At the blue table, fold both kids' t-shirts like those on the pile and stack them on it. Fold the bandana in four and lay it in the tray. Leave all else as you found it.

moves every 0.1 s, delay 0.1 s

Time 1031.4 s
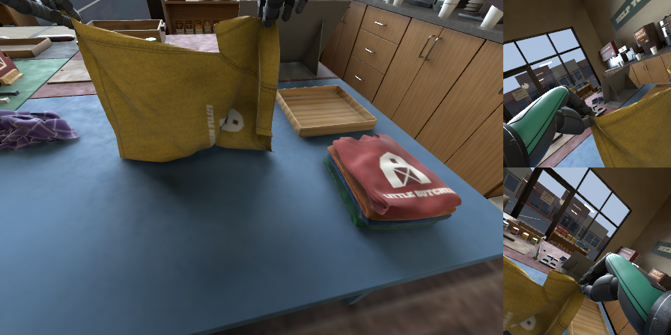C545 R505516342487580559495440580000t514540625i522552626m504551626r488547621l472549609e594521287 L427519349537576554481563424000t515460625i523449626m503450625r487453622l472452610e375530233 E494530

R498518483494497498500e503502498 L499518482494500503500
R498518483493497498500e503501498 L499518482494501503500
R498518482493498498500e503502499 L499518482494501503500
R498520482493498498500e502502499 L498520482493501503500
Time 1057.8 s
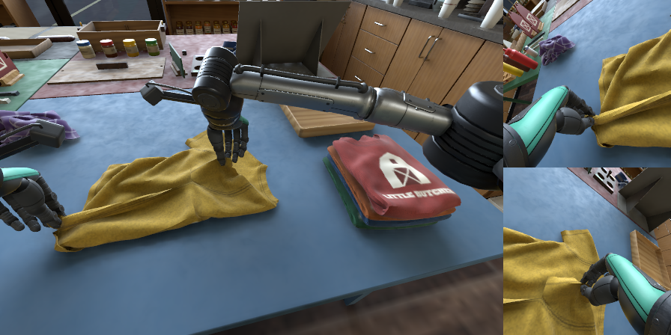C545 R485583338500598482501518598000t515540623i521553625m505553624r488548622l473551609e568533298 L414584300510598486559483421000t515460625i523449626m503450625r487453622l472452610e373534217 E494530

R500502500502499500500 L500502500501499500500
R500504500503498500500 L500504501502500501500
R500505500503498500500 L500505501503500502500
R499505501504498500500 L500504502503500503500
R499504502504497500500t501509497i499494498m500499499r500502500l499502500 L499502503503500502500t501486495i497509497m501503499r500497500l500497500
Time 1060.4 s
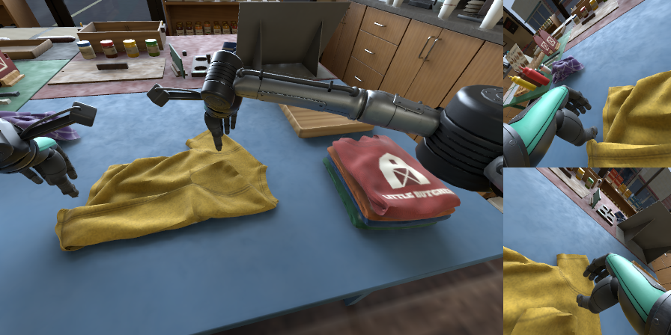C545 R479581357499600504477496597039t515520624i521574625m504574625r487574622l472577609e564534298 L413580320498600502563503422036t514479624i521427626m504428625r487427622l473425609e376537234 E494530

R494497525502498500500 L508498524502500501500
R492502527502498500500 L509503524
R492506529501498501500 L510507525501500501500
R492508529501498501500 L510509524e511502522
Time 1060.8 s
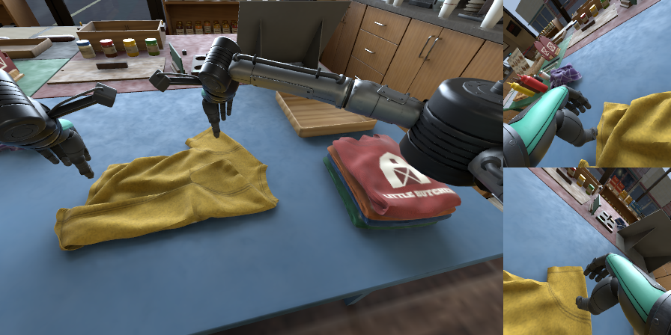C545 R476580367499600505474495597045t515517624i521577625m504577625r487577621l472579609e559533299 L416579329497600504563505423039t514480624i521426626m504426625r487425622l473423609e378538241 E494530

R493509525 L509509520
R495506519502499500500 L507507515
R497504509 L504505507501500500500
R499501503
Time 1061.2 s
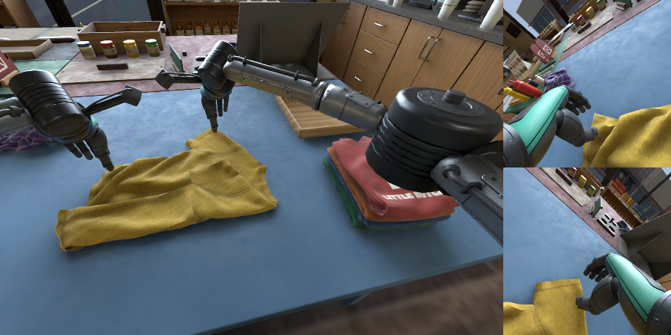C545 R473583378498600506472494596045t515517624i521577625m504577625r487577621l472579609e549536299 L419583338496600504563506423039t514480624i521426626m504426625r487425622l473423609e383540250 E494530

hold
hold
hold
L500500500
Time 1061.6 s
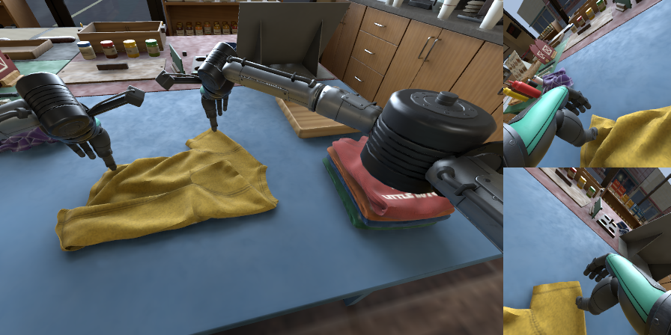C545 R473584378498600507472493596045t515517624i521577625m504577625r487577621l472579609e548536299 L419583339496600505563507423039t514480624i521426626m504426625r487425622l473423609e383540250 E494530

R500502500 L500502500
R500506500 L500505500
R500510500 L499509500
R500513500 L499513500
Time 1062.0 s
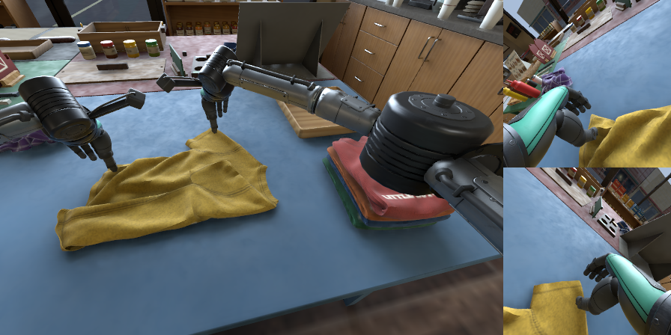C545 R473586378498600507472493596045t515517624i521577625m504577625r487577621l472579609e548537299 L419585339496600505563507423039t514480624i521426626m504426625r487425622l473423609e383540250 E494530

R500513500 L499513500
R500511500 L500510500
R500507500 L500506500
hold
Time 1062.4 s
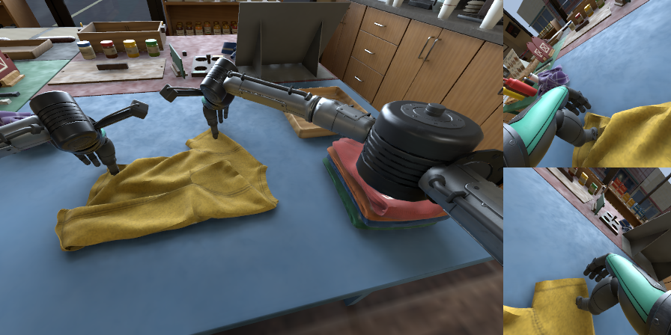C545 R473591379498600507472493596045t515517624i521577625m504577625r487577621l472579609e548539298 L419589339496600505563507423040t514480624i521426626m504426625r487425622l473423609e383542250 E494530

L499503500t501501501
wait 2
Lt501501500
Rt501502500r500496500l500495500 Lt501497500i500502500m500501500r500505500l500505500
Rt501507500i500497500m500498500r500494500l500494500 L500503499t501492498i500505499m500502499r500506500l500507500
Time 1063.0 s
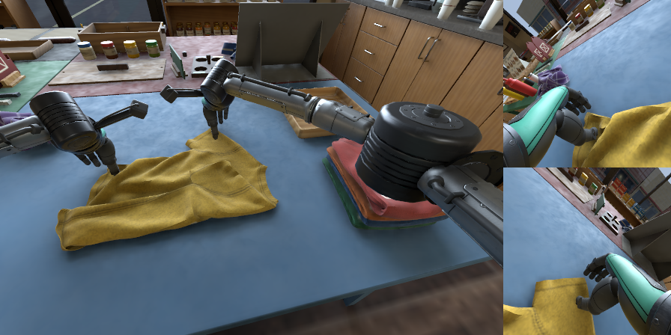C545 R473591379498600507472493596045t515517624i521577625m504577625r487577621l472579609e548540299 L419589340496600505563507423039t514480625i521426626m504426625r487425622l473423609e383542250 E494530

R500501499t500503500i500498500r500498500l500499500 Lt501496500i500505500m500505500r500504500l500504500
Rt500504500i500495500m500495500r500498500l500498500 L500503499t501496500i500502500m500501500r500503500l500504500
R500501499t500504500i500495500m500495500r500496500l500496500 Lt500501501m500501501r500502500l500502500
Rm500495500 L500502499t500498500i500503500m500504500
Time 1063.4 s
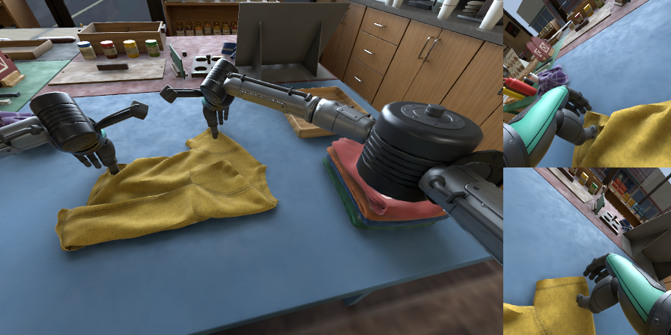C545 R473591378498600507472493596039t515521624i521574625m504575625r487573622l472576609e548540299 L419590339496600505563507423031t515476624i521430625m504429625r487431622l473429609e383542250 E494530

Rt500504500i500495500m500495500r500495500l500495500 Lt500497500i500505500r500503500l500503500
R500501500t500504500i500496500m500495500r500496500l501496500 L501502499t500497500i500505500m500506500r500503500
R501501499t500504500i500496500m500495500r500495500l501494500 Lt500497500i500505500m500505500r500505500l500505500
Rt501505500i500495500m500495500r500496500 L500502499t500497500i500504500m500505500
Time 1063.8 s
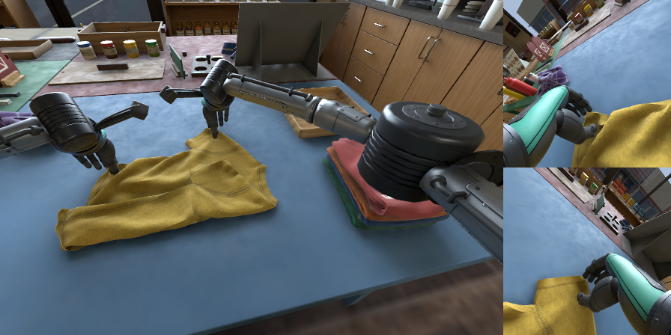C545 R473591378498600507472493596029t514524624i521568625m504568625r487568622l472569609e548540299 L419590339496600505563507423025t515474624i521434625m504433625r487434622l472432609e383542250 E494530

Rt501505500m500495500r500495500l500495500 L500502499t500497501i500505500m500505500r500505500l500505500
R500501499t500505500i500495500m500495500r500496500 L500502499t500497500m500504500
Rt500505500i500495500m500495500r500495500l500495500 L500502499t500496500i500505500m500505500r500505500l500505500
R500501499t500505500i500495500m500495500r500496500 Lt500495500l500503500
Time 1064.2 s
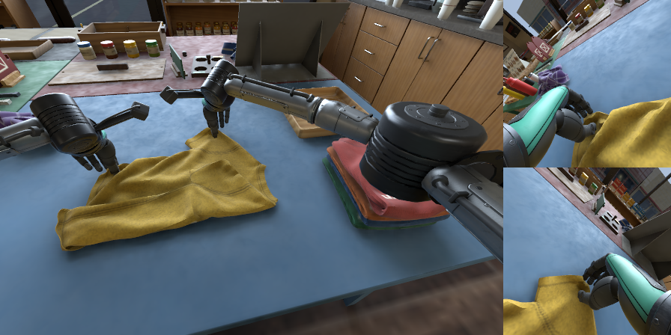C545 R473591377498600507472493596018t515529625i521563625m504562625r487562622l473563609e549540299 L420589338496600505563507423016t515471625i521440626m504439625r487439622l472438609e383542250 E494530

Rt500505500i500496500 L500502500
Rt500504499i500498500r500496500l500496500 Lt500495500
Rt501511497i500495499m500497499r500494500l500494500 L500502500t500496499i500503499m500502499r500503500l500504500
Rt502516494i499492497m500495498r500494500 Lt501490497i500507498m500504499r500507500l500507500
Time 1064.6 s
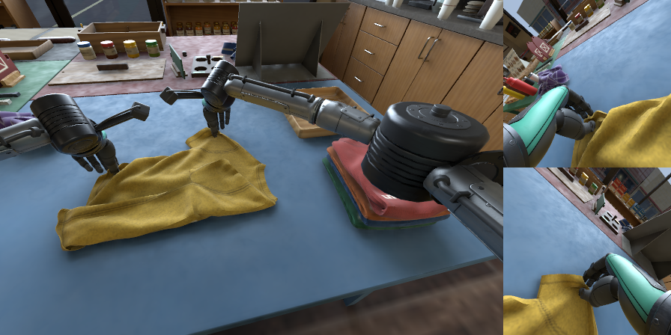C545 R473591377498600507472493596008t515535624i521558625m504557625r487557622l473558610e550540299 L420590338496600505563507423008t515466624i521443626m504443625r487443622l472441609e383542250 E494530

Rt502516495i499491497 Lt502485495i499510497m500506498
Rl500498500 Lt502486495
Rm500497499 Lt502487495i499508497r500502500l501502500
Rt501512496i500492497r500499500 Lm501504499r500502500
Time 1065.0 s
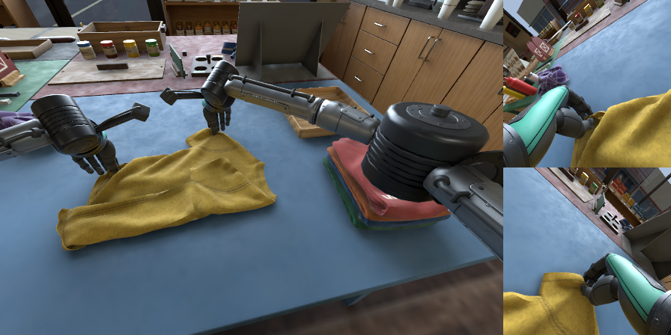C545 R473591377498600507472493596000t515541623i521556625m504554624r487552622l473554610e550540298 L420590338496600505563507423000t515461623i520447625m504446624r487450622l472447609e383542249 E494530

Ri500491497m501496499l500499500 Ll500502500
Rr500498500
Rt501512495l500499500 Lt502487495i500509497
Rt501513495i499490497m500496498l500499500
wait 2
R500496500r500499500l500499500 L499497500m500504498r500501500
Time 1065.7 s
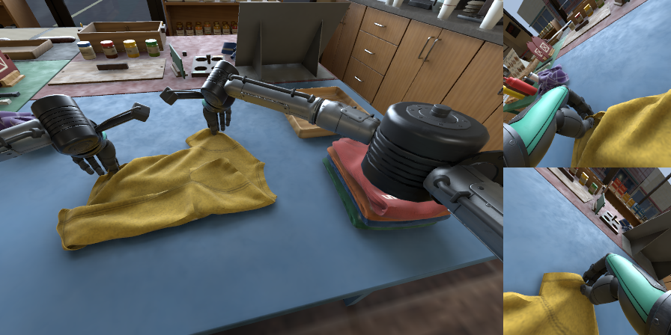C545 R473591377498600507472493596000t515541623i521555626m504553625r487550622l472552610e550540298 L420590338496600505563507423000t515461623i521447625m505447625r487451622l472449609e383542249 E494530

R500492500 L497493500
R500489500 L495489500
R500487499m500496499 L494487500
R500487499e501491501 L493488500
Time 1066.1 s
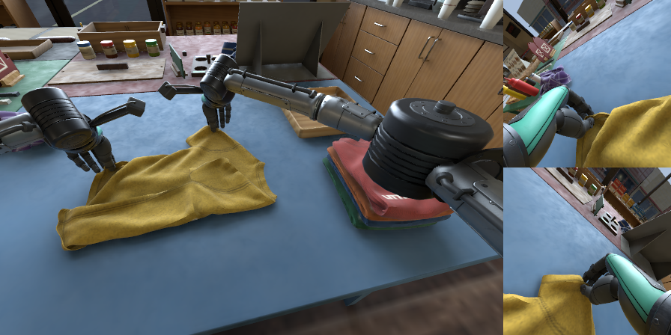C545 R473588377498600507472493596000t515541623i521555626m504553625r487549622l472551610e550539299 L419587338496600505563507423000t515461623i521447625m504447625r487452622l472449609e382542249 E494530

R500487499 L491491500
R501487499500501500500t501514495i499490496 L489492501501500501500
R501487499501501501500 L487491501
R502487499501501501500m501496498l500499500 L486491500501500501500
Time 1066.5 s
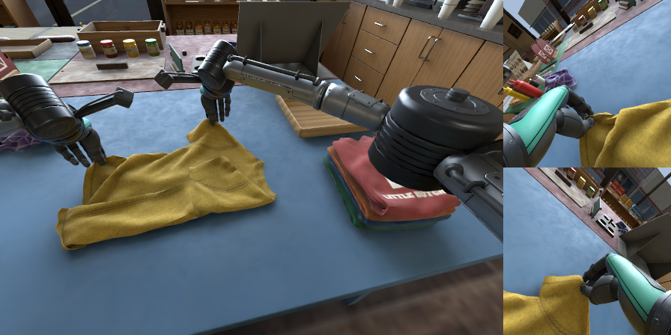C545 R473582376498600507473492596000t515541623i521555626m504552625r487549622l472551610e551535299 L415583338495600506563508423000t515461623i521447625m504447625r487452622l472449609e381540247 E494530

R502487499501501500500r500499500 L486492500501500501500
R501488498501501500500i500489496 L487493500
R501490498501502500500 L487494500501500501500e496494493
R501493498 L490495500
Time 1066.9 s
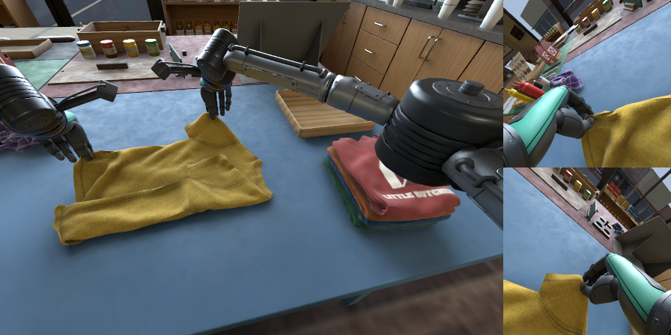C545 R474577376497600509474491596000t516541623i521555626m505553625r487548622l472550610e552533299 L409579338494600507563509423000t515461623i521447625m504447625r487452622l472449609e380539244 E494530

R500495499501501500500 L493497500
R500496500
Rt501515494
hold
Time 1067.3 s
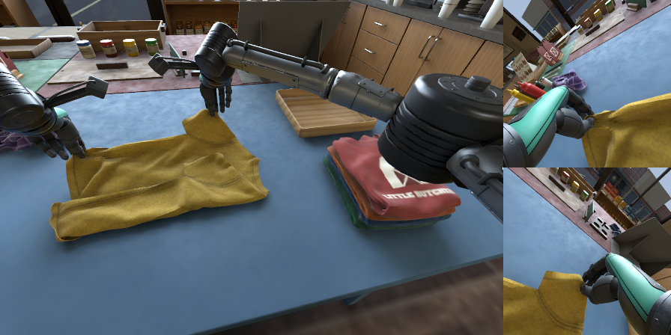C545 R474575376498599510476490596000t516541623i522555626m505553625r487548622l472550610e553532299 L406578338494599508563510423000t515461623i521447625m504447625r487452622l472449609e379537242 E494530

hold
L500499500
hold
R501498498 L499499499
R502495496 L498499499500502500500
R504491493499500500500 L497499498500504499500
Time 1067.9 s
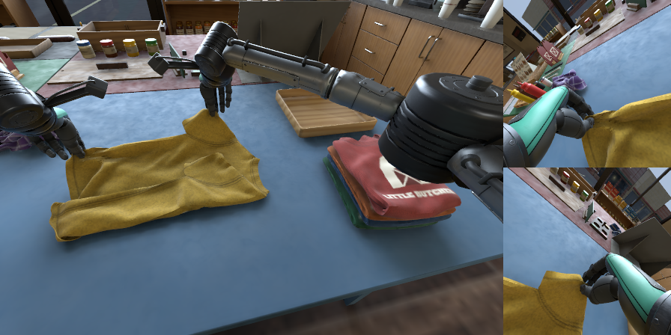C545 R474574375498599510476490596000t516541623i522555626m505553625r487548622l472550610e553532299 L405578338494599508562510422000t515461623i521447625m504447625r487452622l472449609e378537241 E494530

R505489491498500500500 L497498497499506499500
R505489489498500500500 L496498497499507499500
R506489489498500500500 L496498497499508499500
R506490488498500499500e510492499 L497500496498508499500
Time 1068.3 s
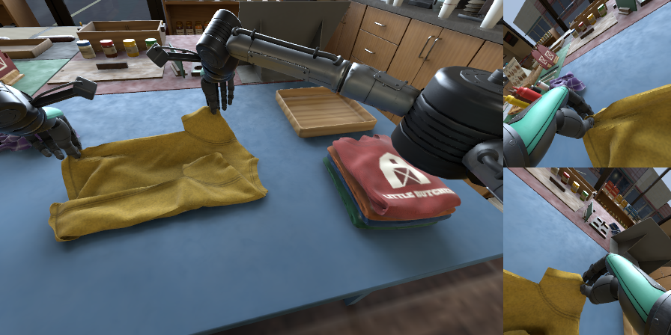C545 R476570371498600508476492597000t516541623i522555626m505553625r487548622l472550610e556530299 L404578337495600507555508417000t515461623i521447625m504447625r487452622l472449609e377537239 E494530

R506492486497500499500e510492499 L497500495498509499500
R506493484497500499500 L498500494498510499500
R505494482497500499500 L498499493498511498500
R505494482497500499500 L499499492497511498500
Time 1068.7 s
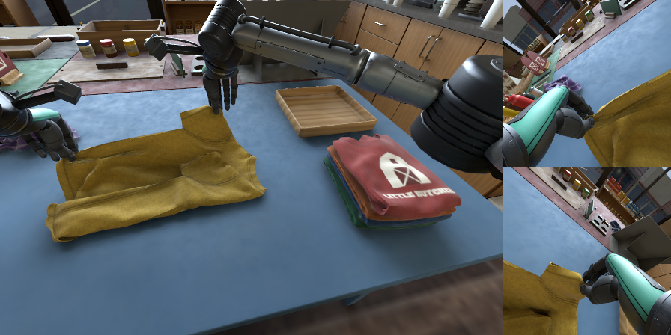C545 R479567365499600505476495597000t516541623i522555626m505553625r487548622l472550610e561528299 L403578335498600504543505410000t515461623i521447625m504447625r487452622l472449609e376536234 E494530

R505495482497499499500 L499499492497511499500
R505496484 L499499493498510500500
R504497487498500500500 L499499495499508499500
R503498492 L500500496499505499500
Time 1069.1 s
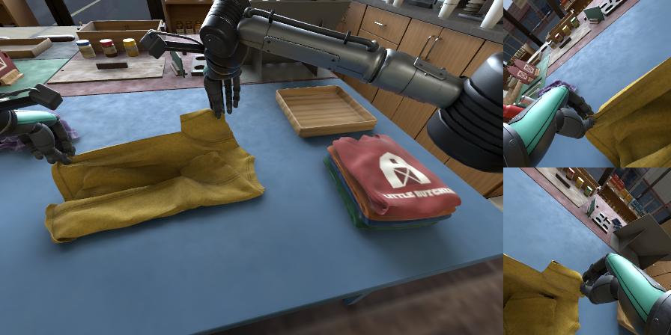C545 R481565357500600501475499597000t516541623i522555626m505553625r487548622l472550610e566527298 L403577331500600501528501404000t515461623i521447625m504447625r487452622l472449609e374535229 E494530

hold
R500500500499500499500
R500500500
hold
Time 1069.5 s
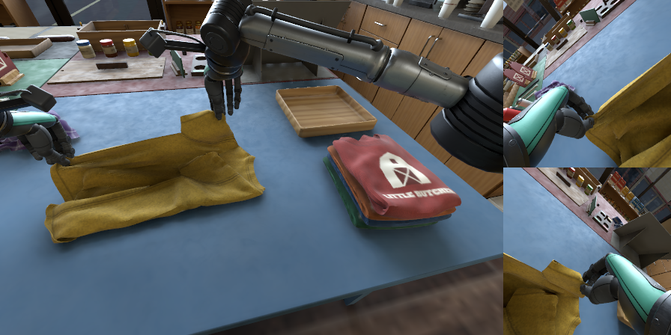C545 R481565357500600500475500597000t516541623i522555626m505553625r487548622l472550610e566527298 L403578331500600500526500403000t515461623i521447625m504447624r487452622l472449609e374535229 E494530

L500499500
hold
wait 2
R501500495 L500500497499503500500
R501501490499501500500 L501500495498505500500
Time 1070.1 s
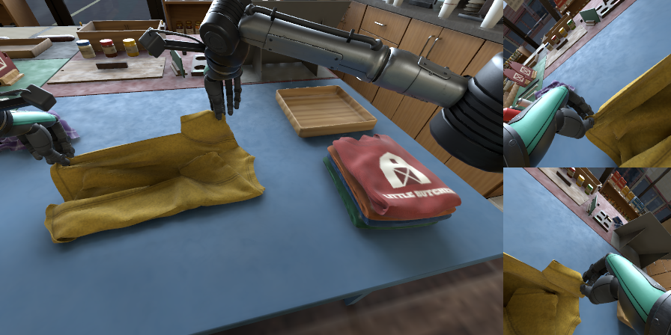C545 R481565356500600500475500597000t516541623i522555626m505553625r487548622l472550610e566527298 L403577331500600500526500403000t515461623i521447625m504447624r487452622l472449609e374535229 E494530

R502502485498501500500 L501500493498508500500
R502503481497501500500e507498498 L502500491498510500500
R503504479497501499500 L502501490498511500500
R502504479497501499500 L502501490497511499500
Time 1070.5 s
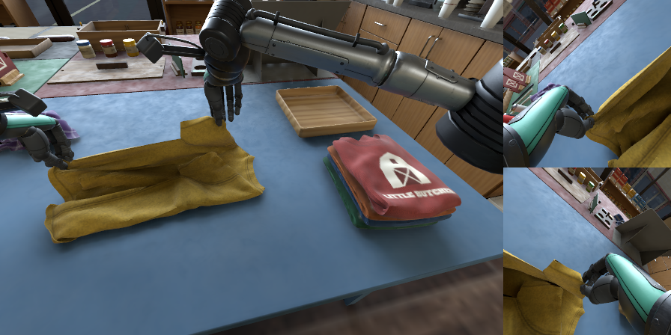C545 R482566351500600497477503597000t516541623i522555626m505553625r487548622l472550610e568527298 L404578328500600497515497401000t516460623i521447625m504447624r487452622l472449609e374535227 E494530

R502507480497502499500 L502502490497510499500
R502506482497502500500 L502501492497510500500
R502507483 L502502492497509500500
R501508485498501499500 L502502492498508500500
